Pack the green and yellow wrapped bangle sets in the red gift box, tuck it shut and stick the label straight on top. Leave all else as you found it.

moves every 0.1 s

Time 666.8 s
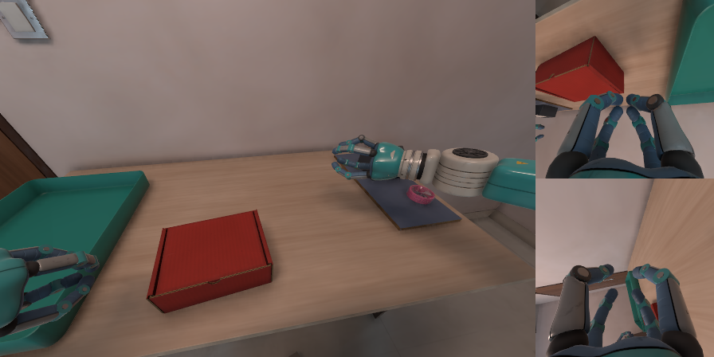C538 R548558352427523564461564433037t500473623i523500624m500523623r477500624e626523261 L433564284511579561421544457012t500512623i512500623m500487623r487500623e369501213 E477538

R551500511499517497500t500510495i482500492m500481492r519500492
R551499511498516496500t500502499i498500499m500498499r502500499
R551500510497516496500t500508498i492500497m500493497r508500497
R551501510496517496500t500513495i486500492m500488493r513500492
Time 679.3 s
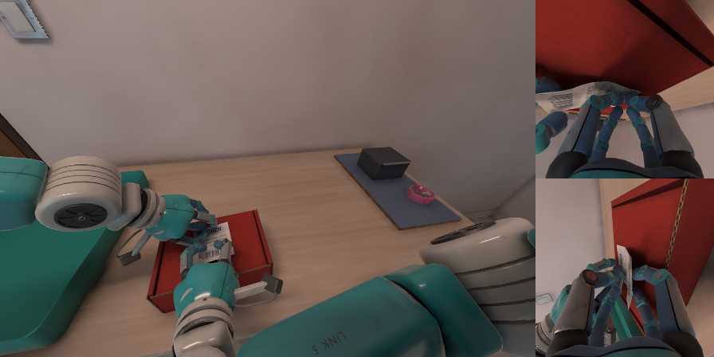C538 R474578298476544587440564451025t500482623i520500623m500520624r482500623e555544273 L466579316540582541409540509010t500510622i512500623m500487623r487500623e395501253 E477538

Lt500513505
hold
Ri499500500m500497499 Lt500514505
R499498500
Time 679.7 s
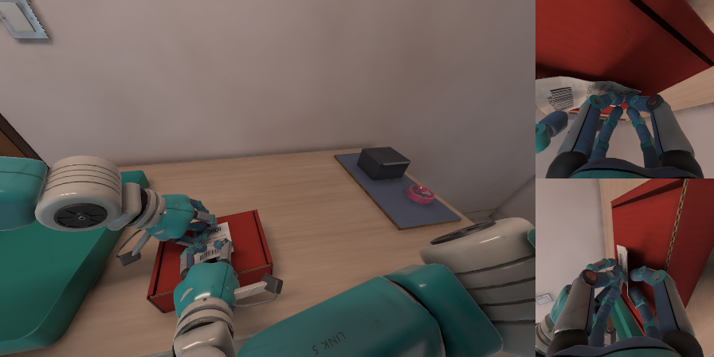C538 R474578298476544587440564451023t500482623i519500623m500518623r482500623e555544273 L466579316540582541409541509011t500511622i512500623m500487623r487500623e395501253 E477538

Lt500514505i508500503
Lt500514505
hold
Lt500515505
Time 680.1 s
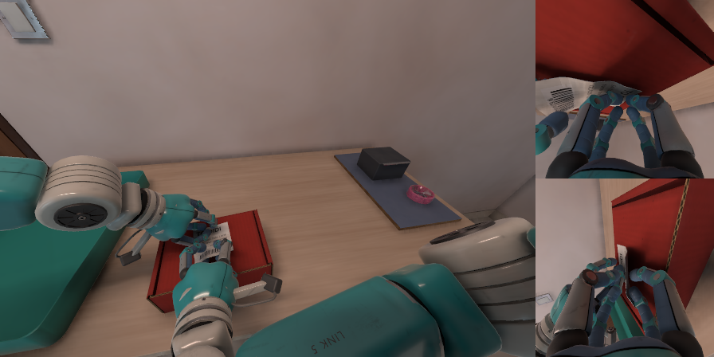C538 R473577298476544587440564451022t500482623i518500623m500518623r482500623e555544273 L466579316541582541409541509011t500512623i513500623m500487623r487500623e395501253 E477538

hold
R501499497
R501499494 Lt500515505
R501498492
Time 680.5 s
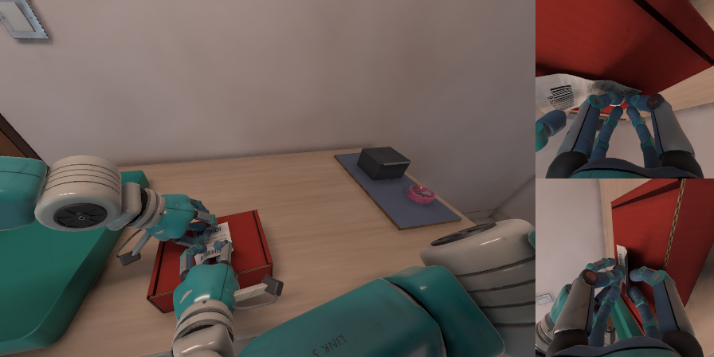C538 R474578297476544587440564451023t500482623i518500623m500518624r482500623e555544273 L466579316541582541409541509012t500512623i513500623m500487623r487500623e395501253 E477538

R502497490m500499499
R503498491
R502499494m500501500
R501499495
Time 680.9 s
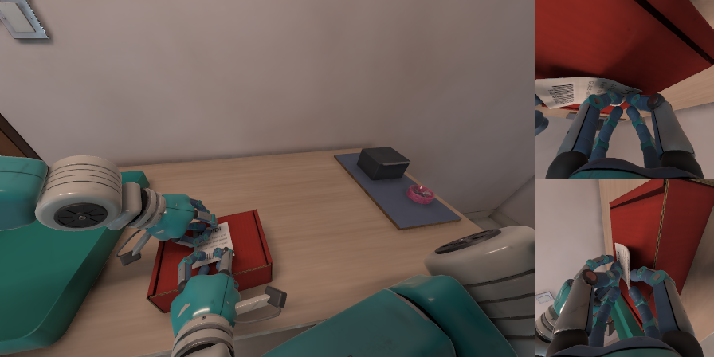C538 R475577293476544587440564451022t500482623i518500623m500518623r482500623e555545271 L466579316541582541409541509012t500512623i514500623m500487623r487500623e395501253 E477538

R501499494 Lt500514505i506500502
R501499496
hold
hold
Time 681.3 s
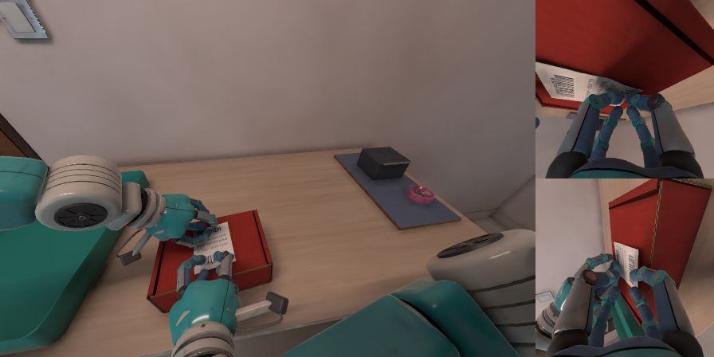C538 R475577292475544586440563451023t500482623i518500623m500518623r482500623e555545270 L466579316541582541409541509012t500512623i514500623m500487623r487500623e395501253 E477538

hold
Lt500513505i505500502
R503498501
R509495502
R516493503 L498501499i504500502
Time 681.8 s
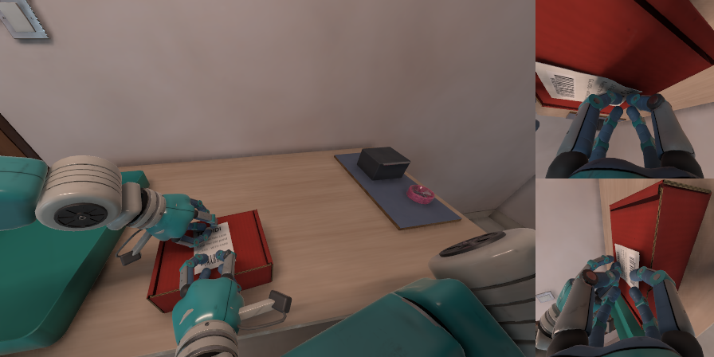C538 R477576292476544586440563451023t500482623i518500623m500518623r482500623e557545271 L466579316541582541409541509012t500512623i514500623m500487623r487500623e395501253 E477538

R522490505 L500494497
R527488510t500492500i508500500m500509500r491500500 L504492492t500511504i503500502
R530486516e530494518 L510496485i498500499
R531484521t500493500e531491521 L511502485t500501500i496500498
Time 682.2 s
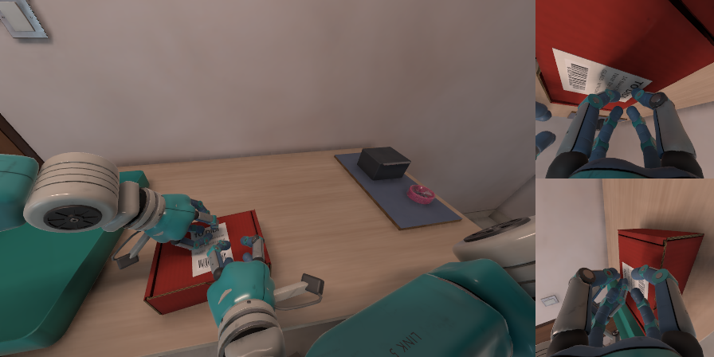C538 R488572296475544586440563451034t500476623i523500623m500523623r477500623e568544276 L468577313540582541409540509022t500523627i517500625m500487623r487500623e394501252 E477538

R531484524e532489520 L507507492t500498499
R531484526e533488519 L502509497t500496499
R530484526i501500500e533486518 Lt500498499
R530484526e533484517
